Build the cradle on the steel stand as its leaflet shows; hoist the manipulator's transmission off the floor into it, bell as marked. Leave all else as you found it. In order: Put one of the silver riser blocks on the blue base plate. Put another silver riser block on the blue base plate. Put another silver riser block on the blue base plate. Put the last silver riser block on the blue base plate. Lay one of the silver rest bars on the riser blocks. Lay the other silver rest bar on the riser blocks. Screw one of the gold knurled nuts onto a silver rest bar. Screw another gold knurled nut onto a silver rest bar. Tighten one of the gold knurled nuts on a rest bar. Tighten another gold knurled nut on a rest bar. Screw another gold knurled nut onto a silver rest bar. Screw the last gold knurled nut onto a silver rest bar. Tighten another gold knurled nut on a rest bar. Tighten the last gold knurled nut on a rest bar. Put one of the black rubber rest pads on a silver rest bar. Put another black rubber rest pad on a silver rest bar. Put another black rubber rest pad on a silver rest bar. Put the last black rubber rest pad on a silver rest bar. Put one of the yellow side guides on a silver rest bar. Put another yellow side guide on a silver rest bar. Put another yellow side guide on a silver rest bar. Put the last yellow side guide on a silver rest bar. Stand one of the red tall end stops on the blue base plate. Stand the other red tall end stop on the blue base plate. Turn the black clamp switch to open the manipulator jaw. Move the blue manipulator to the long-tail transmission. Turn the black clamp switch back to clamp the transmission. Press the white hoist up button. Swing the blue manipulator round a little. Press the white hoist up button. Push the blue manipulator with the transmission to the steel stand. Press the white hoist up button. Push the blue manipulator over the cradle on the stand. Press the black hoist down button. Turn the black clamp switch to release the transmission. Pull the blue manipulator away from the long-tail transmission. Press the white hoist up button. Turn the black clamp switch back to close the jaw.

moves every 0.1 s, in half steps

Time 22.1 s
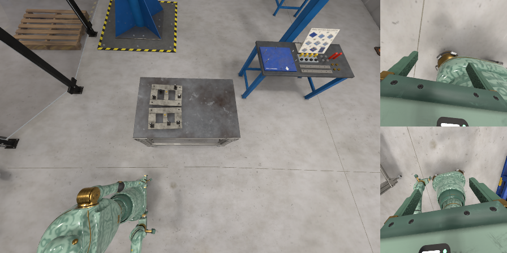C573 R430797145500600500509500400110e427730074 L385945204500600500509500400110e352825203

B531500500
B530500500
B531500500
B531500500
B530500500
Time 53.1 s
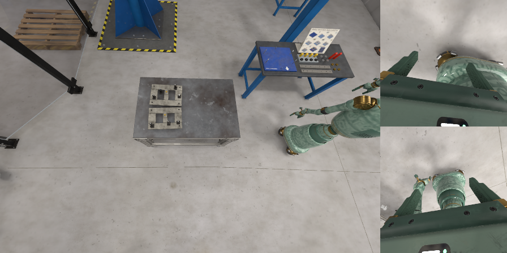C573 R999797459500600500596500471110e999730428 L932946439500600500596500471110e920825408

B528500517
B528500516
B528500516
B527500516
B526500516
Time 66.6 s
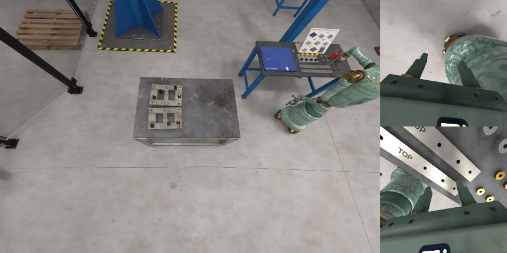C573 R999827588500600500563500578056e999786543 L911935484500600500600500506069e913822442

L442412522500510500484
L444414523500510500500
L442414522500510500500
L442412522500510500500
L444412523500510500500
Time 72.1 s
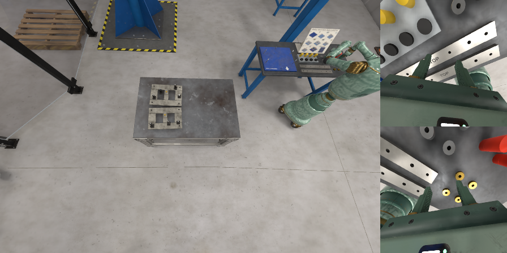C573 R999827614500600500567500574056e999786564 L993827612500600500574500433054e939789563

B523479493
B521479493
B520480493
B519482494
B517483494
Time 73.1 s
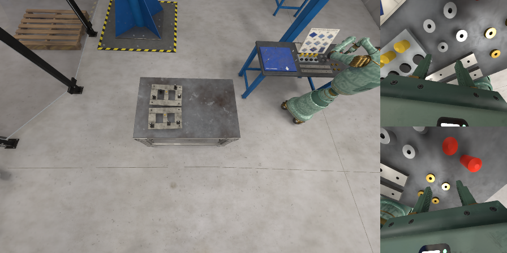C573 R999827630500600500570500571056e999786580 L999827630500600500572500430054e960789585

B502498499
hold
hold
hold
L498540499
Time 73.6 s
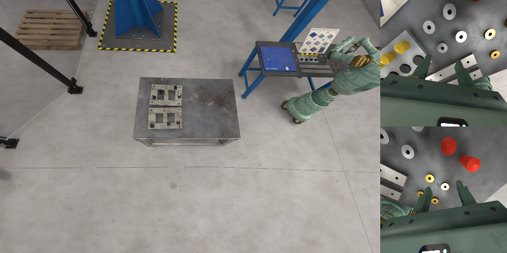C573 R999827631500600500570500571056e999786580 L999828630500600500572500430054e960789585

L496580499
L494594498500502500500
L494592498
L497582497
L498566499503500500500
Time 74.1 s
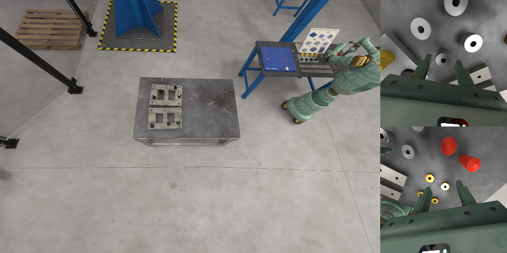C573 R999827630500600500570500571056e999786580 L999852630500600499571500430054e963798579

L498546499
L500526500
L501512498
hold
hold
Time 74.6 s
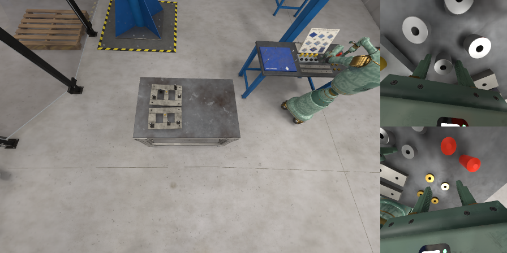C573 R999827630500600500570500571056e999786580 L999857630500600500571500430054e964800577

L498500499500500500460
L498500499500500500460
L500500500500500500464
hold
L500492500
L500460500
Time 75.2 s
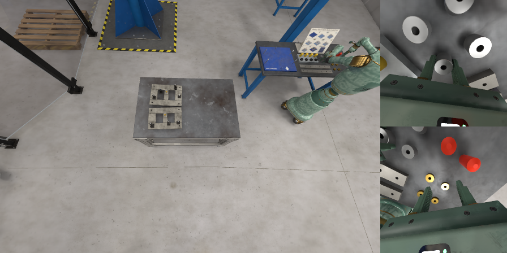C573 R999827630500600500570500571056e999786580 L999857630500600500571500430036e964800577

L501422498
L501404498
L499404502
L494406500
R493498499 L487408500
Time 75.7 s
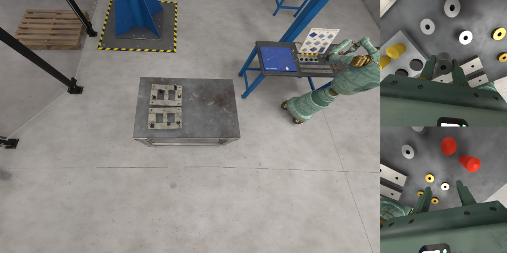C573 R999827631500600500570500571056e999786580 L999834630500600501571500430036e960794582

R462498499 L466420500
R429498500 L442436501e433452524
R415496502 L422462502e420464511
R413498500 L411484501e423486492
R416498500502502501500 L409498499e429502479
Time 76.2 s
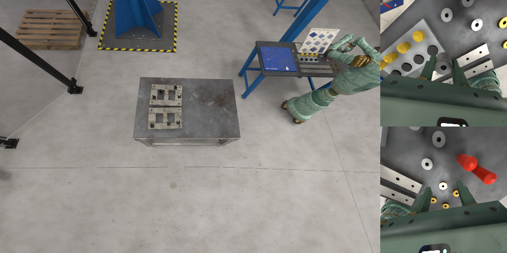C573 R999827631501600500570500571056e999786586 L997820630500600501571500430036e943785585

R420496498 L412502499
R452496498 L446500499
R484498500 L483500499
hold
L503496500
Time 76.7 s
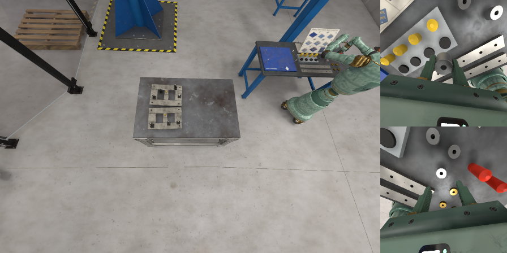C573 R999827631500600500571500571056e999785588 L985821630500600500571500430036e934786582

hold
hold
hold
L500496497
hold
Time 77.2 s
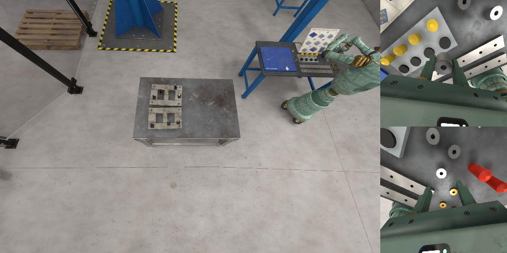C573 R999827631500600501571500571056e999785588 L985821630500600500571500430036e934786582

hold
hold
R497540497
R493580496
R491592495
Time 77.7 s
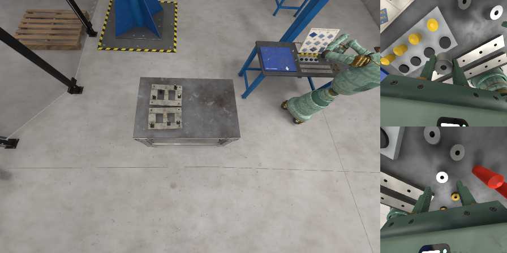C573 R999838631500600500571500571056e999790585 L985821630500600500571500430036e934786582

R494588495500500500500
R498580496
R497566497
R498544499
R498526499
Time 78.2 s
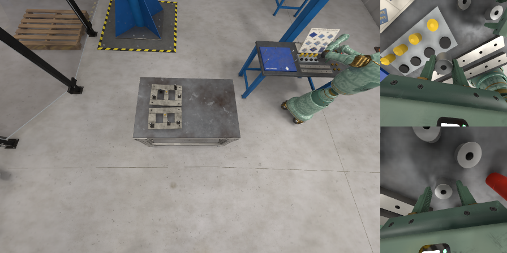C573 R999856630500600500571500570056e999797581 L985821630500600500571500430036e934786582

R500510497
R501502498
hold
R500500500500500500460
R498498499500500500460
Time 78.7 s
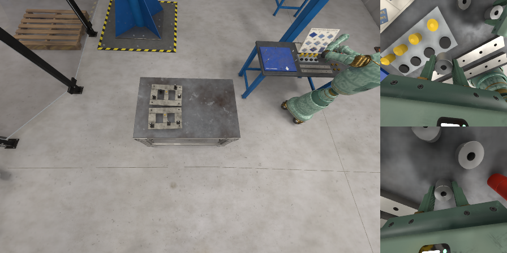C573 R999857630500600500571500571036e999797580 L985821630500600500571500430036e934786582

R498498499500500500463
hold
R501492498 L493498502
R501458498 L456498515
R500420500 L414496527
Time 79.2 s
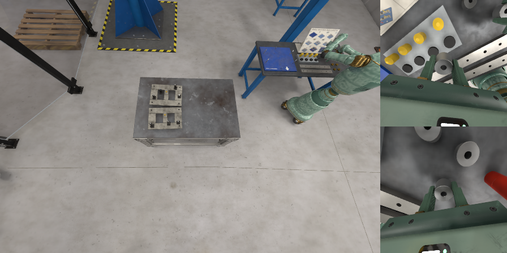C573 R999851630500600500571500571036e999797581 L978821632500600500571500430036e932786581

R497404500 L395496532e461502478
R499404502500500500500 L395498532
R502404504 L396500533
R500406513 L398498534
R496420536e480452530 L396496533
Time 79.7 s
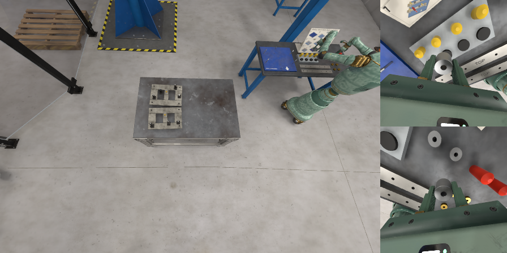C573 R999826633499600501571500571036e999786588 L949821642500600500571499430036e923785577

R492438559 L394496533
R491466579 L395496534
R491490582 L403496531e501486508
R494498550 L443498518
R499496517 L482496506
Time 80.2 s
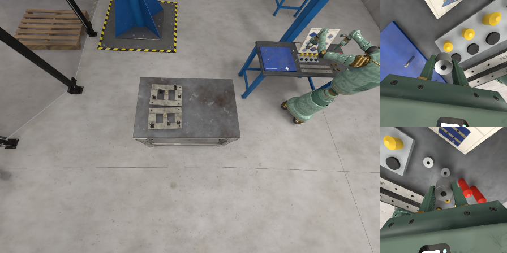C573 R999821650500600499571501571036e999775593 L926821649500600500571500430036e921781578

hold
hold
hold
hold
B500501500
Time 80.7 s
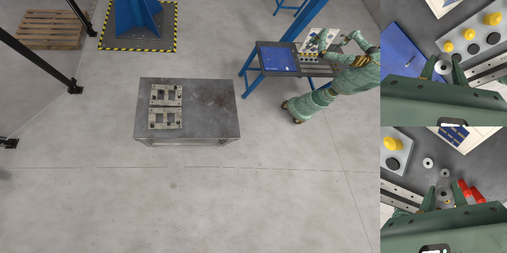C573 R999821650500600500571500571036e999775593 L926821649500600500571500430036e921781578

B500506500
B501512500
B501518500
B501524501
B501530501
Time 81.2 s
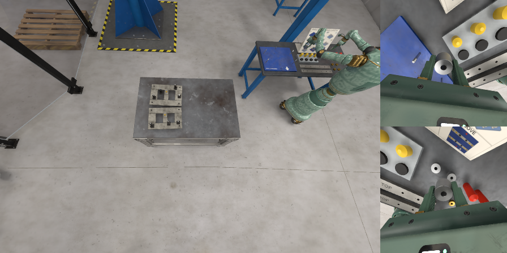C573 R999821650499600500571500571036e999775593 L917821649500600500571500430036e913781578

B502535501
B502540501
B502545501
B502549501
B502553501
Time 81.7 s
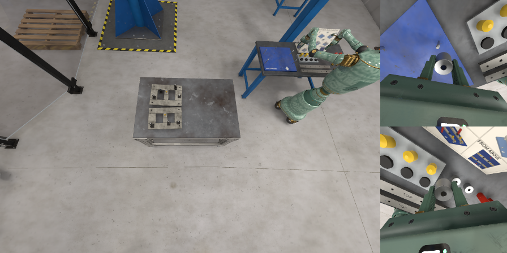C573 R994821651499600500570500571036e999775594 L892821650500600500572500430036e889781579

B503556501
B503558501
B503561501
B503562501
B502561501
